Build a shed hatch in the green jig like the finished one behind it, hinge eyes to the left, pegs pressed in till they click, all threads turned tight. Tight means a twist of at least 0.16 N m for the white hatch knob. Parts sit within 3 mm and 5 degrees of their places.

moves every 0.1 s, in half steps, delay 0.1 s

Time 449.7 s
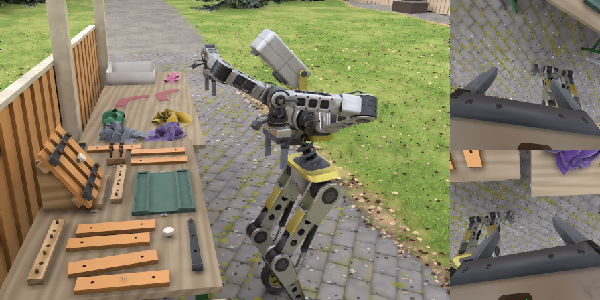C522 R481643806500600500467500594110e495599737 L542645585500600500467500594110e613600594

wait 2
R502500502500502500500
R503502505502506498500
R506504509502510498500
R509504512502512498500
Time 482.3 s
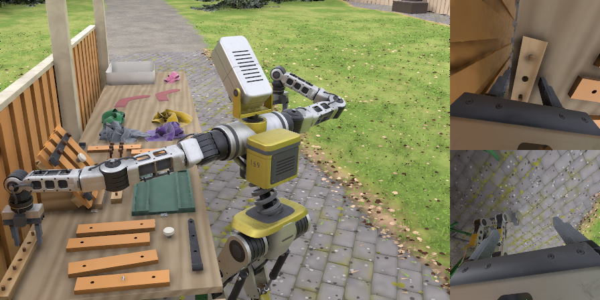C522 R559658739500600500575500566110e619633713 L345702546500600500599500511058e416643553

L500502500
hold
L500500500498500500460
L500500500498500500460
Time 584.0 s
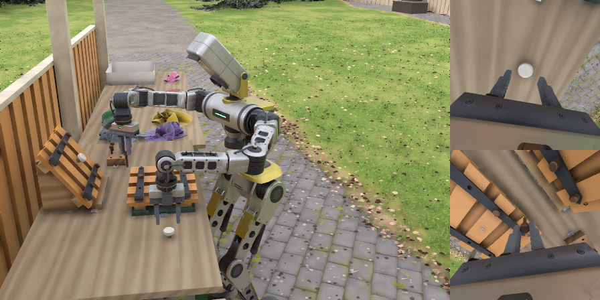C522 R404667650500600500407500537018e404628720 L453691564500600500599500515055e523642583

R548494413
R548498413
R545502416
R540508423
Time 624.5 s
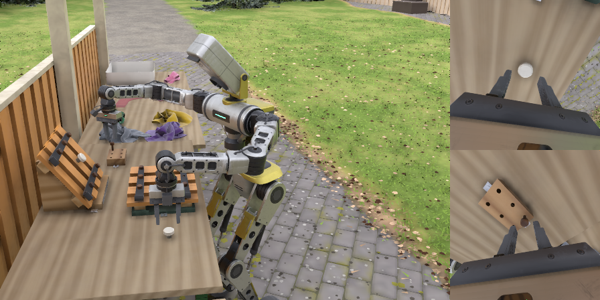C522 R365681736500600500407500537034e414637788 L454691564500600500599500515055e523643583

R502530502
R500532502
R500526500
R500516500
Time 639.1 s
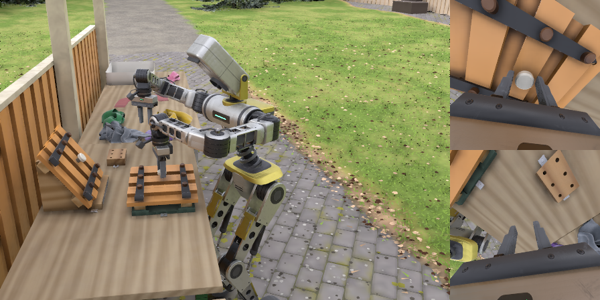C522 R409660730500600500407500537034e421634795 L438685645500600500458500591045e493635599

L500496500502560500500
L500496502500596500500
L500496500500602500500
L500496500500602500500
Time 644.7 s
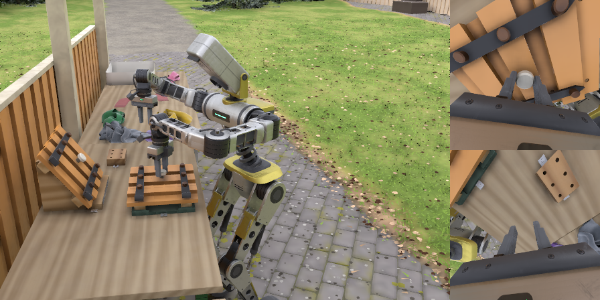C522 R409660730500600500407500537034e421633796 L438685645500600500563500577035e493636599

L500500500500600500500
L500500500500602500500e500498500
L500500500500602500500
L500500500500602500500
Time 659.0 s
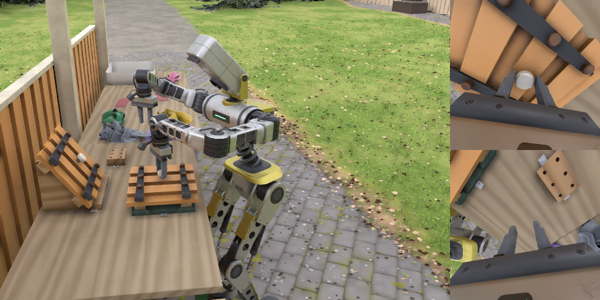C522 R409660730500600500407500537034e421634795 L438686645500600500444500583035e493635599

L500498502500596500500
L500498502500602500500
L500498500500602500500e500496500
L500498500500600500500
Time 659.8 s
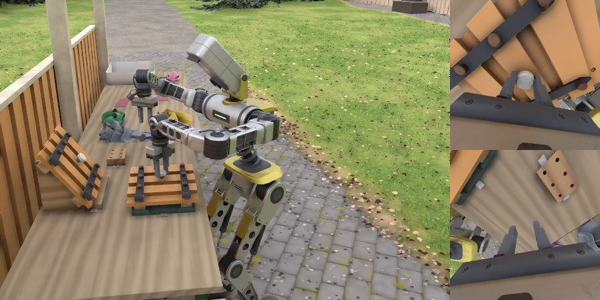C522 R409660730500600500407500537034e421633795 L438686645500600500570500571034e493636599

L500498500500600500500
L500498500500600500500
L500498500500602500500
L500498500500602500500
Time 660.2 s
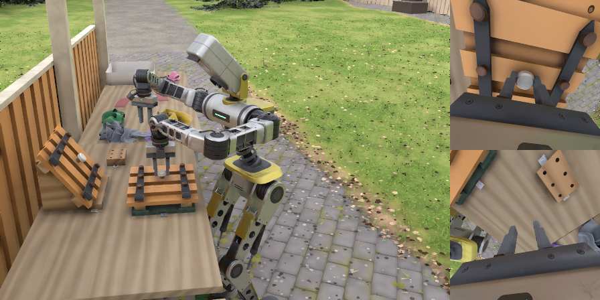C522 R409660730500600500407500537034e421633796 L438686645500600500600500502034e493636599

L498498500500602500500e500498500
L498498500500602500500
L498498500500600500500
L498498500500600500500
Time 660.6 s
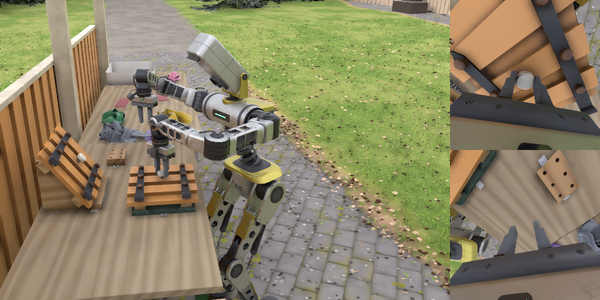C522 R409660730500600500407500537034e421633796 L438686645500600500566500424034e493637599

L498498500500602500500e498494502
L498498500500602500500
L498498500500600500500
L498498500500594500500
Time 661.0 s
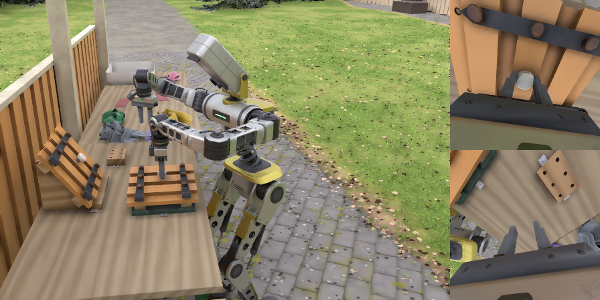C522 R409660730500600500407500537034e421633796 L438686645500600500494500400034e493637599

L498498500500560500500
hold
hold
hold
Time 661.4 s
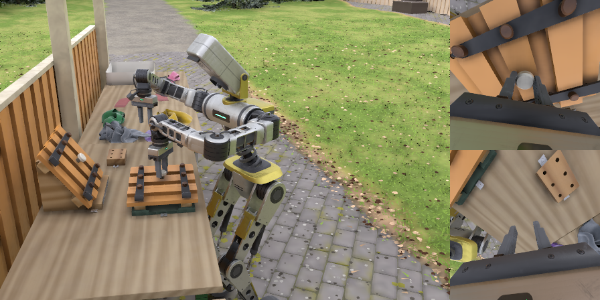C522 R409660730500600500407500537034e421633796 L438686645500600500459500409034e492638599

L498498500500456502511
L498498500500414502500e500494500
L498498500500398500500
L500500500500398498500
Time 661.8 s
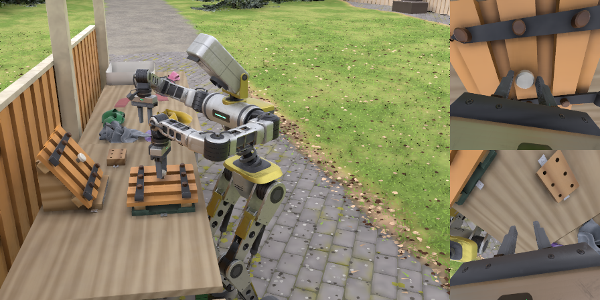C522 R409660730500600500407500537034e421633796 L438686645500600500490500400045e493637599

L502502502500400500500e500500500
L500502502500400500500
L500500500500398500500e502496500
L500500500500398500500
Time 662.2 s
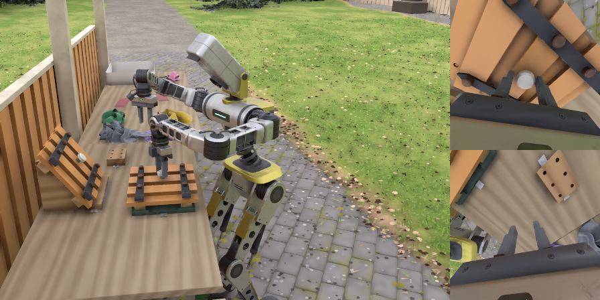C522 R409660730500600500407500537034e421633796 L438686645500600500570500428045e492637599

L500500498500398500500
L500498500500400500500
L500500500500400500500e500494500
L500500500500398500500
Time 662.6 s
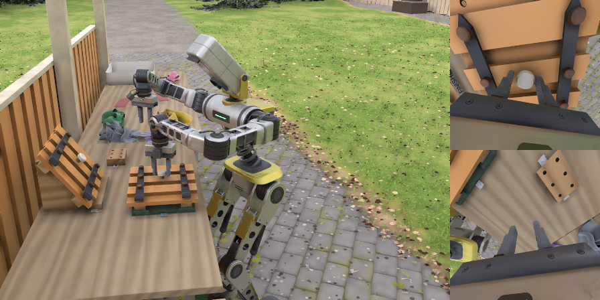C522 R409660730500600500407500537034e421633795 L438686645500600500600500498045e492636599

L500500500500398500500
L500500500500400500500
L500500500500400500500e500498500
L500500500500398500500
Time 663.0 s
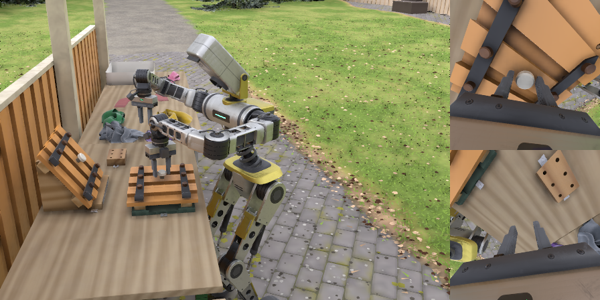C522 R409660730500600500407500537034e421633796 L438686645500600500573500568045e492636599

L500500500500398500500
L500500500500400500500e500496500
L500500500500400500500
L500500500500398500500
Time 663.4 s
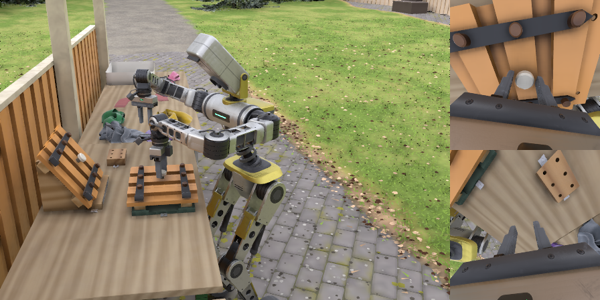C522 R409660730500600500407500537034e421633796 L438686645500600500514500599045e492636599

L500502500500398500500e503498497
L500500500500414502484
L500500500500486502500
L500500500502560500500
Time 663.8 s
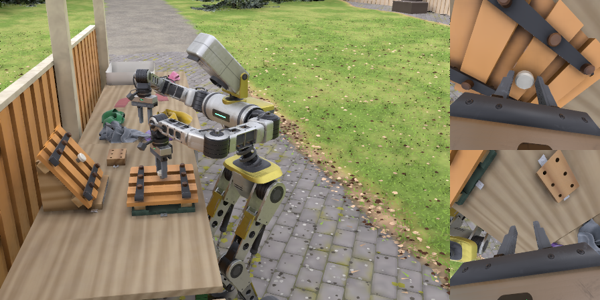C522 R409660730500600500407500537034e421633796 L438686645500600500444500583035e493636599

L500500502500594500500
L500500500500602500500e500498500
Re498504498 L500500500500602500500
L500500500500602500500
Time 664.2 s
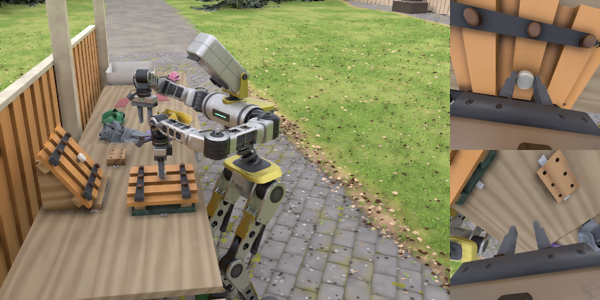C522 R409660730500600500407500537034e421633796 L438686645500600500510500599035e493636599

L500500500500602500500e500500500
L500500500500600500500
L500500500500600500500
L500500500500602500500
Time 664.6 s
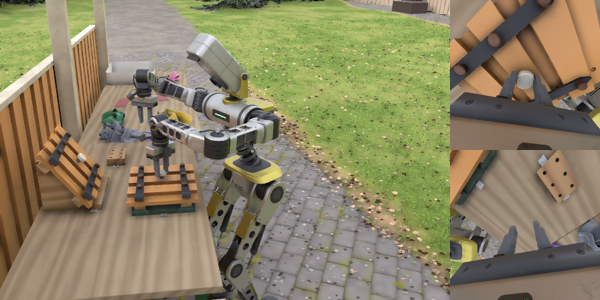C522 R409660730500600500407500537034e421633796 L438686645500600500577500564035e493636599

L500500500500602500500e500498500
L500500500500602500500
L500500500500602500500
L500500500500600500500
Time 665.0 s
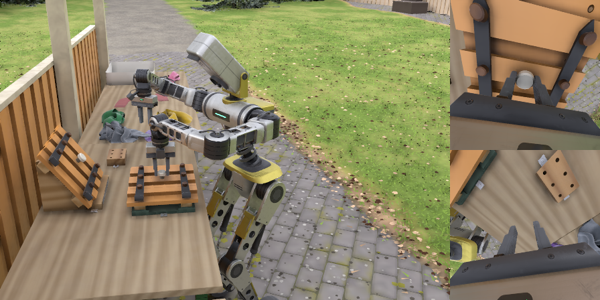C522 R409660730500600500407500537034e421633796 L438686645500600500600500492035e493637599

L498500500500602500500
Re500502500 L498500500500604500500e500496500
L498500500500604502500
L498500500500602502500
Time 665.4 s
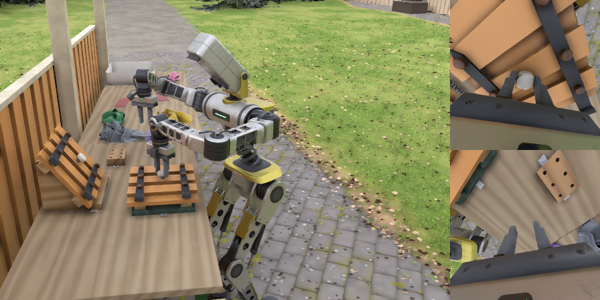C522 R409660730500600500407500537034e421633796 L438686645500600500566500425036e493637599

L498500502500602500500
L498500502500604500500
L498500502500604502500e502494500
L498500502500598500500
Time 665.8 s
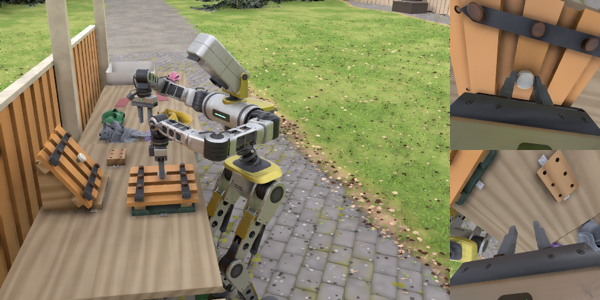C522 R409660730500600500407500537034e421633796 L438686645500600500496500400036e493637599

L500500502500562500500
hold
hold
hold
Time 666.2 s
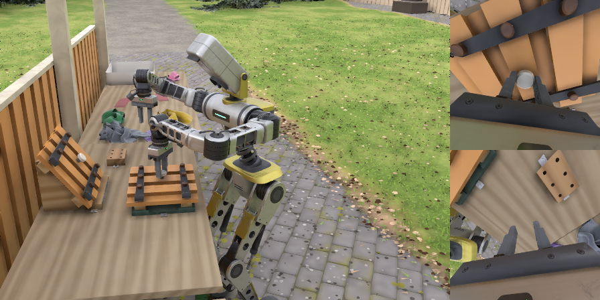C522 R409660730500600500407500537034e421633796 L438686645500600500460500408035e493637599

L500500502500502500515
hold
hold
hold
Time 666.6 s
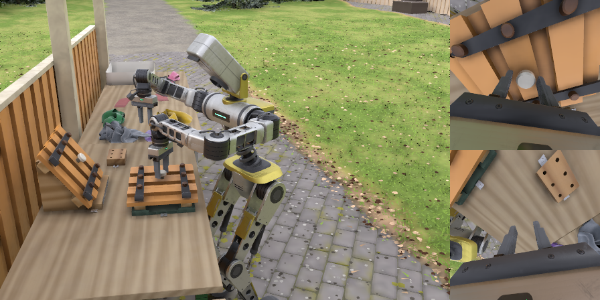C522 R409660730500600500407500537034e421633796 L438686645500600500460500409050e493637599

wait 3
L500496498
L500476498
L505454497500494500500
L525448484500474500500
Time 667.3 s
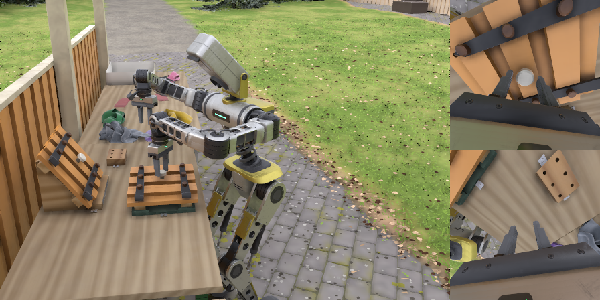C522 R409660730500600500407500537034e421633796 L438681645500600500461500408050e493634598

L548450469500452500500
L561460460500438500500
L566468457500434500500
L566472455502432498500e568482464
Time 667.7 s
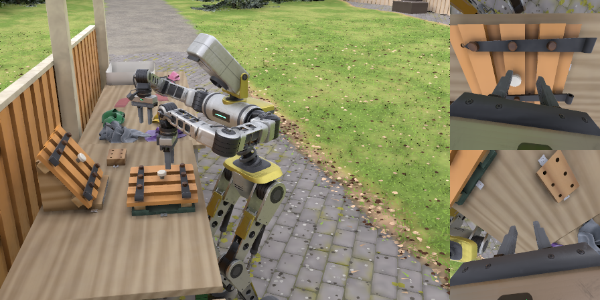C522 R409660730500600500407500537034e421633796 L450671637499600500503500400050e504631591

L566472455502432498500e573480468
L566472457500432498500e574484471
L566472457500432500500e575486477
L566472457500432500500
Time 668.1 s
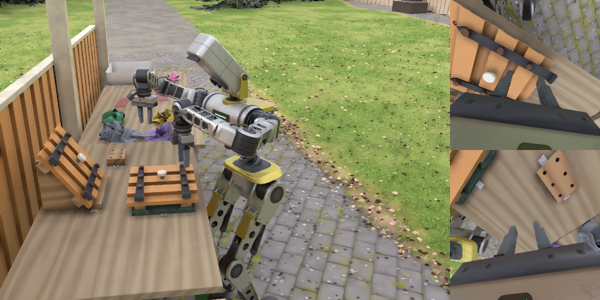C522 R409660730500600500407500537034e421633796 L465665627499600500553500415050e521627584

L566472457500432498500
L566472455500432498500
L566474455500434498500
L566472457500434500500
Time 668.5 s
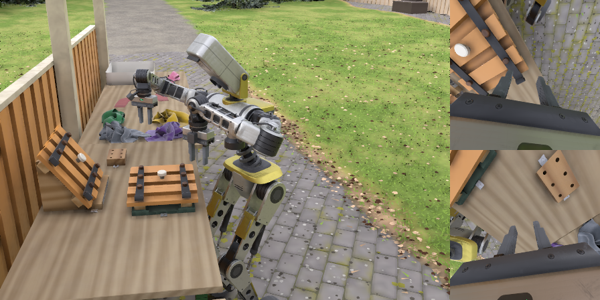C522 R409660730500600500407500537034e421633796 L480659617500600500588500453050e539625581

L566474457500432500500
L566482457500432498500
L564492457502434498500e581504513
L564496455500434500500
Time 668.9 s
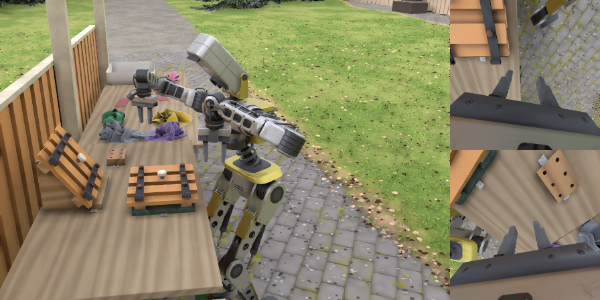C522 R409660730500600500407500537034e421633796 L494655607500600500600500504050e557626583

L564500457500434500500
L561508460500438498500
L553514464500446498500
L541522472500458500500
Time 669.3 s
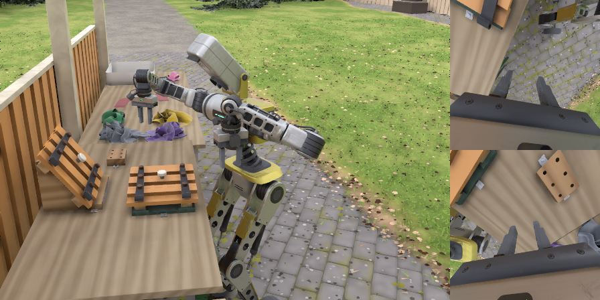C522 R409660730500600500407500537034e421633796 L508656598500600500587500549050e573631588

L529524481500470500500
L516516488500484498500
hold
hold
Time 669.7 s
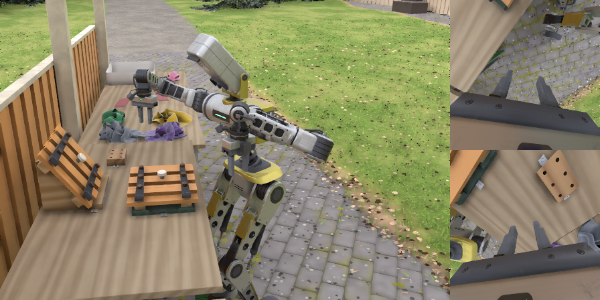C522 R409660730500600500407500537034e421633796 L512660595500600500579500561050e578633590

hold
hold
hold
hold
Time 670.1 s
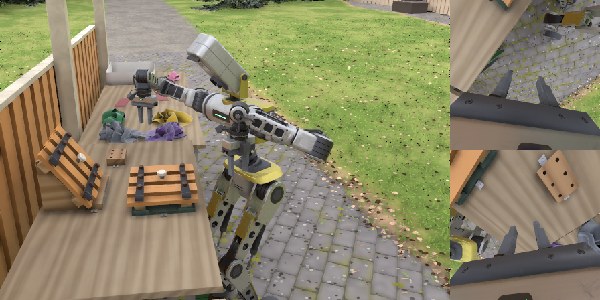C522 R409660730500600500407500537034e421633796 L512660595500600500579500561050e578633590

hold
hold
hold
hold
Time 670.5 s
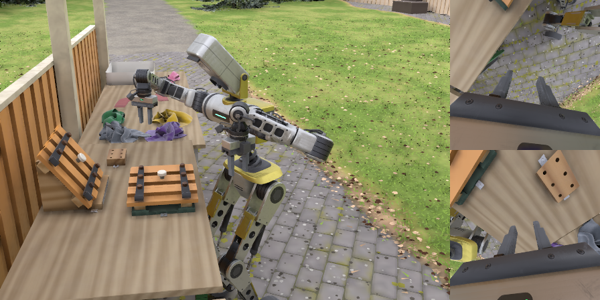C522 R409660730500600500407500537034e421633796 L512660595500600500579500561050e578633590

done
